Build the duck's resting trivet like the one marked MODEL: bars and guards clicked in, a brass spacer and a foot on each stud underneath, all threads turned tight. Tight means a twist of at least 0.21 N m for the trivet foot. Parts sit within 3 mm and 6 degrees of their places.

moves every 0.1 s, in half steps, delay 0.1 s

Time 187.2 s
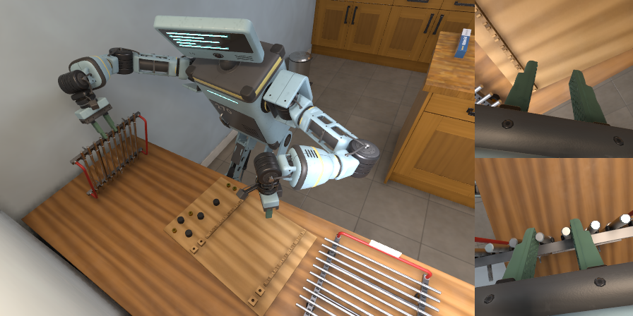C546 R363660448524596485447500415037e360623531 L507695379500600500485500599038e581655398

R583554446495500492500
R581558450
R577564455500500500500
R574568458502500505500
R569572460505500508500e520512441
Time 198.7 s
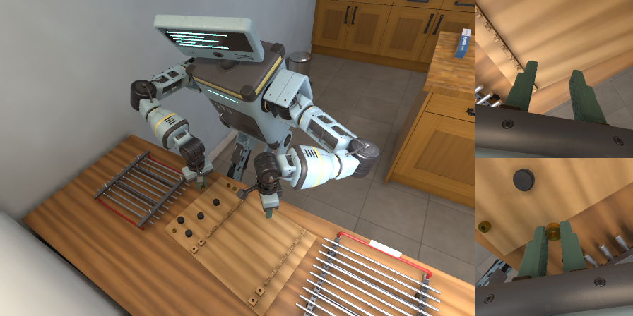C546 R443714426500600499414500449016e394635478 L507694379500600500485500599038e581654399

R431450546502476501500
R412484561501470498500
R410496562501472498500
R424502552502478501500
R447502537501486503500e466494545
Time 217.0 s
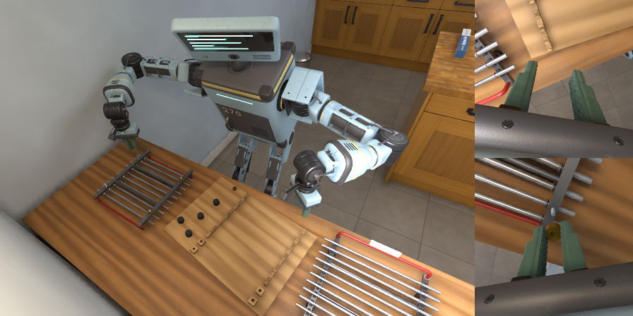C546 R358709480500600500400500494017e360641555 L536694379500600500469500595038e606654410

R500548500
R500534500
R500522500
R500520500
R500524500
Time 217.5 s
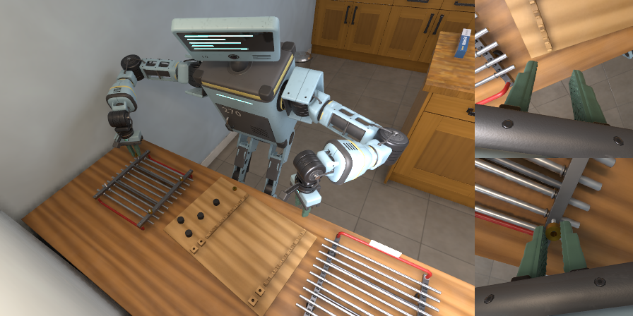C546 R358719480500600500400500494017e360643554 L536694379500600500469500595038e606654410

R500526500
R500524500
R500514500
hold
R502502501
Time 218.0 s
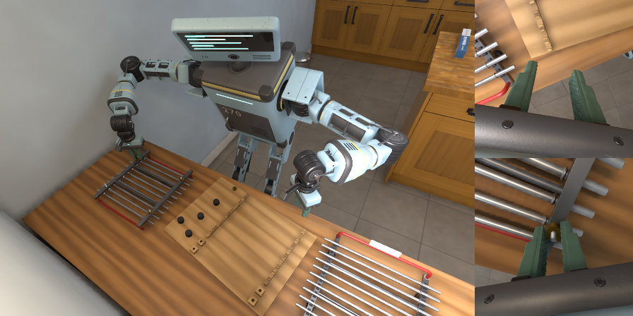C546 R358723480500600500400500494017e360644553 L536694379500600500469500595038e606654410

hold
R500502500500500500511
hold
hold
hold
R500496500
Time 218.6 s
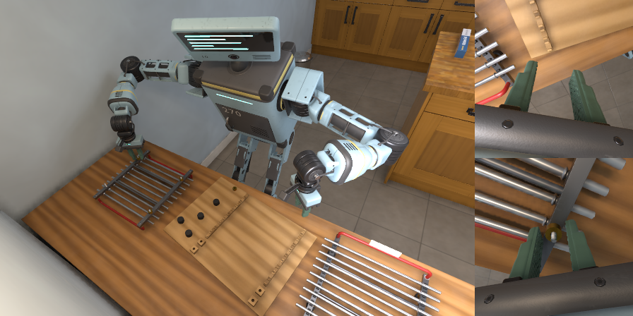C546 R358723480500600500400500494028e360644553 L536694379500600500469500595038e606654410

R500474500
R505450498500498500500
R530430488500490500500
R562426477500482500500
R593448465500474500500
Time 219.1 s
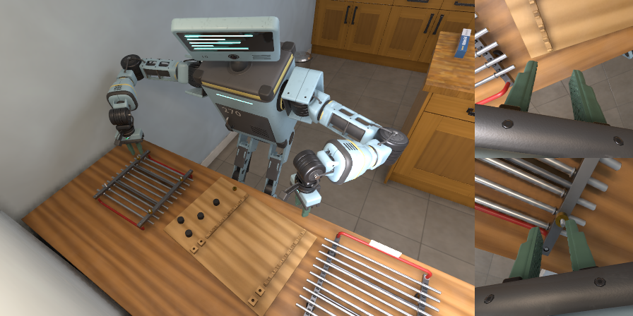C546 R365710478500600500401500487028e360641553 L536694379500600500469500595038e606654410

R613474456501468498500
R621488452503462499500e490472415
R623490453500460500500e497466402
R623492453500458500500e505468393
R623492453501458498500e513472383
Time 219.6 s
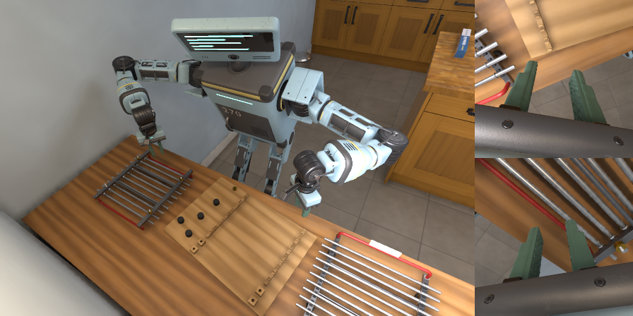C546 R397705465499600500412499453028e359633529 L536694379500600500469500595038e606654410

R623494453501458498500e521476378
R623494453499460497500e535478374
R623498453499462497500e549482373
R623500453498464499500
R623500453498466499500
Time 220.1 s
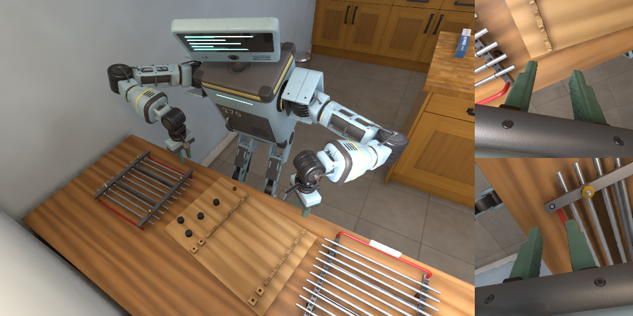C546 R428704454500600500433500426028e367628501 L536694379500600500469500595038e606654410

R623500453501468498500
R623502453501468498500e591498396
R623502453498470499500
R621502452498472499500
R613504456500472500500
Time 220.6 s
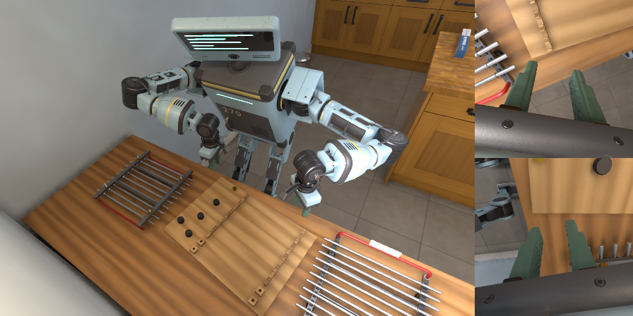C546 R465704440499600500460500408028e396629467 L537694379500600500469500595038e606654410

R588502465500478500500
R558502477498484499500
R528502489499492497500
hold
hold
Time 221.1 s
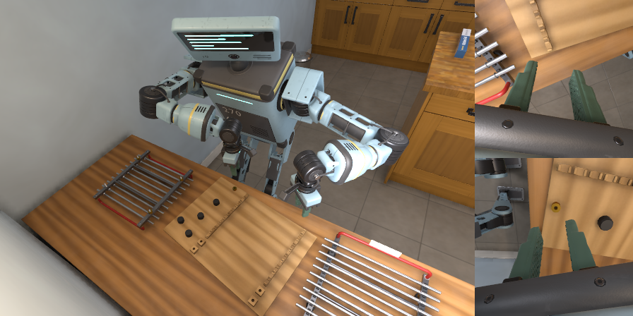C546 R479704434500600500472500404028e409631459 L536694379500600500469500595038e606654410

hold
R500500500
hold
R497510501
R493530502
R489560502
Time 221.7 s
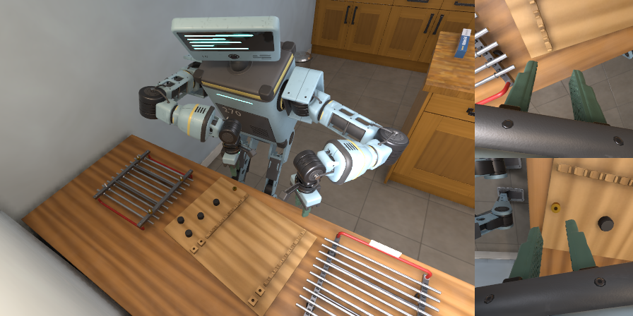C546 R478706435500600500472500404028e409632459 L536694379500600500469500595038e606654410

R483588504e498540495
R483598504e498548495
R490590503
R497572501
R499554502
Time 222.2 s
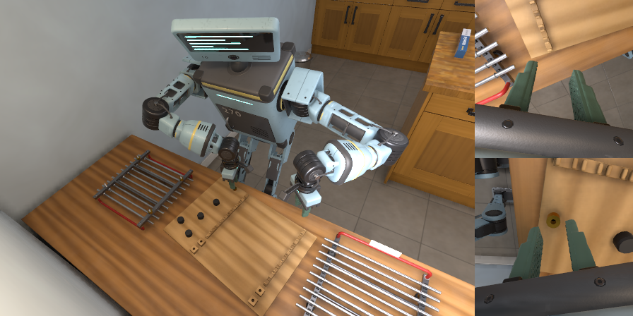C546 R475729436500600501472501404028e408643458 L536694379500600500469500595038e606654410

R500532500
R500512500
hold
hold
R500500500500498500472
hold
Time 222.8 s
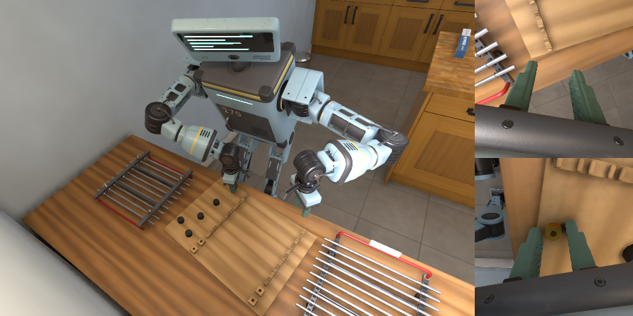C546 R475735436500600500472500404028e409648458 L536694379500600500469500595038e606654410

R503500499
hold
R500486500
R500462500
R498430499
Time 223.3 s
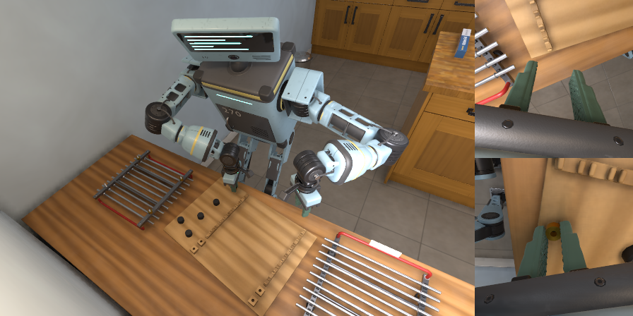C546 R475734436500600500473500404016e409648458 L536694379500600500469500595038e606654410

R498398499
R480386501500506500500e475424520
R450394502500516500500e452432535
R415424504502526501500e429454550
R387462504502534501500e414476563
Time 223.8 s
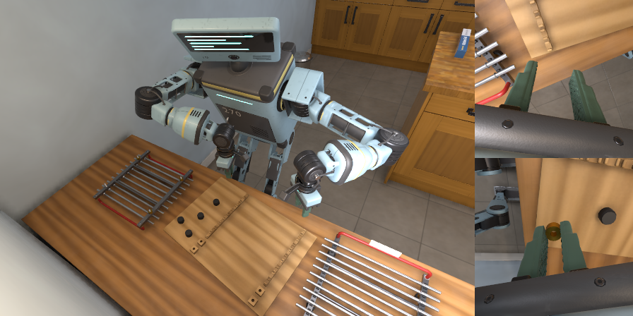C546 R468706436500600499465500406016e397630466 L537694379500600500469500595038e606655410

R371486502500538500500e413490571
R368498503500540500500e417496577
R370500504500544500500
R369498501499548502500
R368500503501548503500
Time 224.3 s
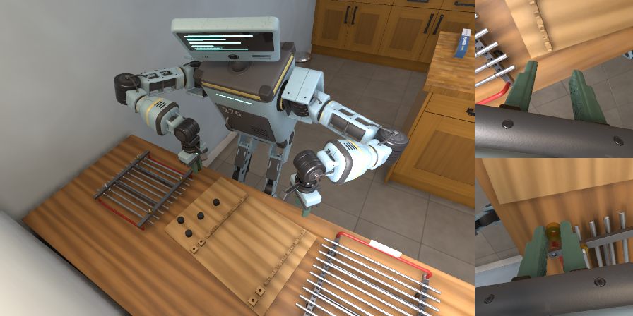C546 R433703437501600500432500427016e375629487 L536694379500600500469500595038e606654410

R369498501502546501500
R370500504500544500500e463502569
R370502504499542502500
R370502504499540502500
R370504504502538501500
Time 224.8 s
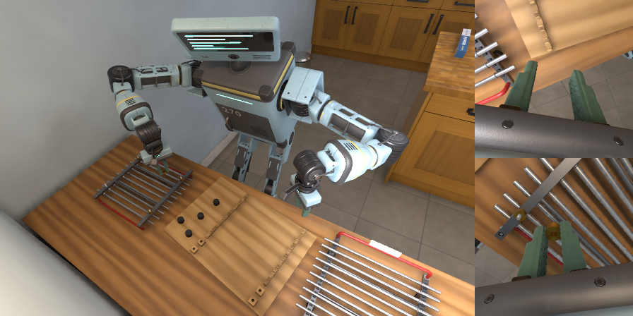C546 R401703437500600500409500458016e366630503 L536694379500600500469500595038e606654410

R369502501500536500500
R368502503499536502500
R370502504499534502500e493508519
R371502502499532502500e497506507
R371502502499532502500e500508496
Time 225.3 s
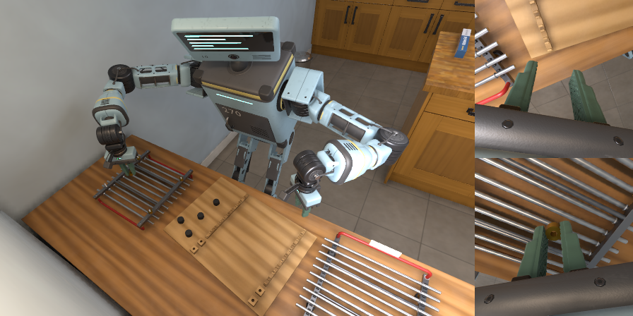C546 R361704438500600500400500495016e361635513 L536694379500600500469500595038e606654410

R373502502499532502500
R392504503502528501500
R423500500500520500500
R456502498499512502500
R484500498
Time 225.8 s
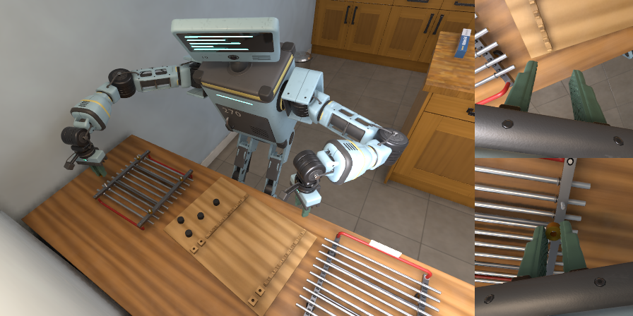C546 R334705439501600501402501519016e362638509 L536694379500600500469500595038e606654410

hold
hold
hold
R500522500
R502544501
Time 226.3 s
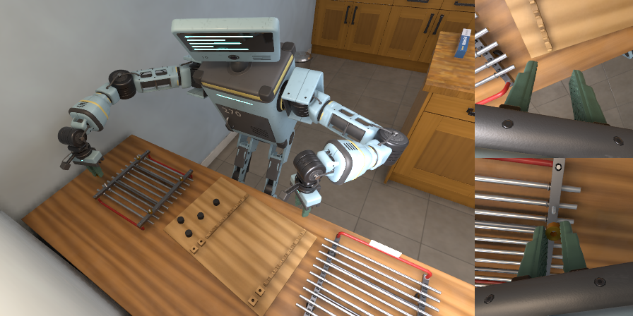C546 R332705439500600500402500521016e362639508 L536694379500600500469500595038e606654410

R502554501
R500548500
R500536500
R500522500
R500518500
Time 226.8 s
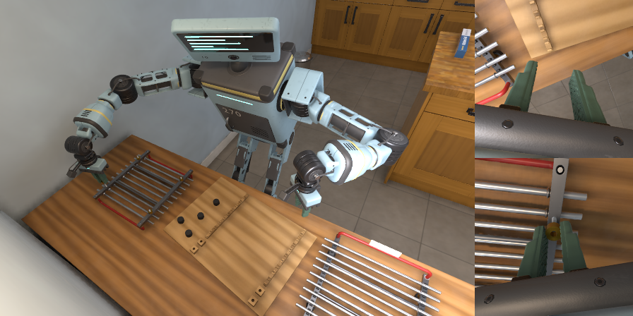C546 R332717439500600501402500521016e362644507 L536694379500600500469500595038e606654410

R500524500
R500528500
R500526500
R500514500
hold
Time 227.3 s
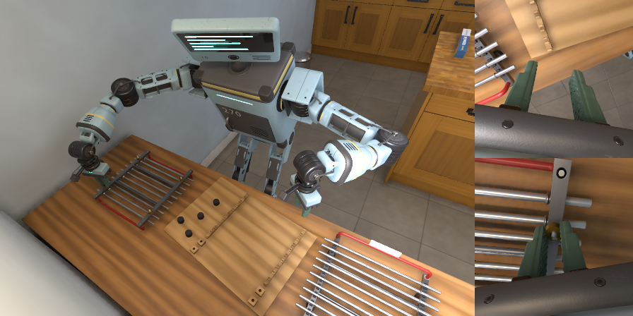C546 R332723439500600501402500521016e363647506 L536694379500600500469500595038e606654410

hold
R500502500500500500522
hold
hold
hold
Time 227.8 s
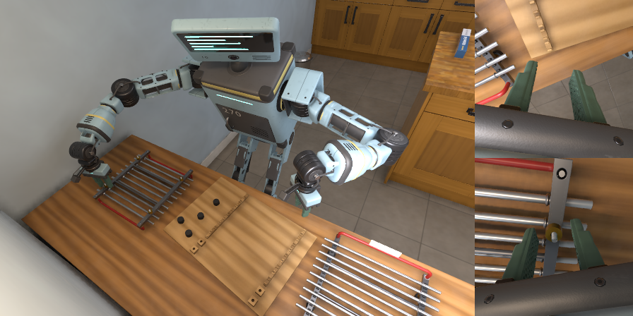C546 R332723439500600500402500521038e363647506 L536694379500600500469500595038e606654410

R500496500
R500474500
R505450498
R529430485500494500500
R558424471500488500500e504454495
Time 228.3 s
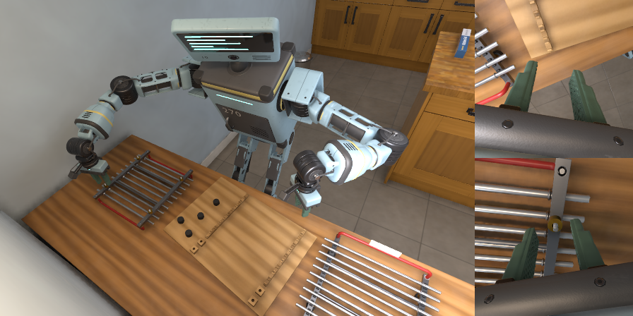C546 R333716438500600500402500520038e362645507 L536694379500600500469500595038e606654410

R587444456500482500500e509460482
R608472447503476499500e516474470
R617488442503472499500
R617488440500470500500
R618492443500470500500
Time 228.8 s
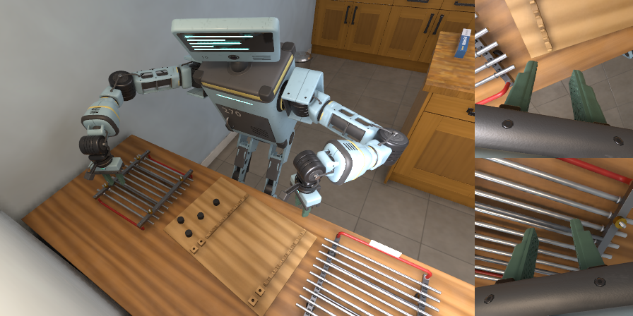C546 R363705423499600501400499496038e367635498 L536694379500600500469500595038e606654410

R618496443500472500500
R618498443501474498500
R617498442499476497500e547492432
R617500442498478499500
R617500440500478500500
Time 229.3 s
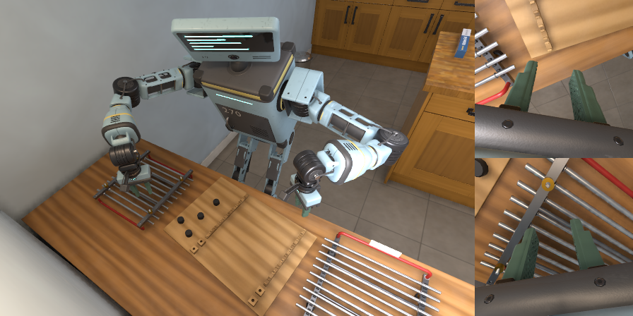C546 R392704409500600501403500474038e376634484 L536694379500600500469500595038e606654410

R617504442500478500500
R609504445498480499500
R584504459500486500500
R556502472500490500500
R527502487
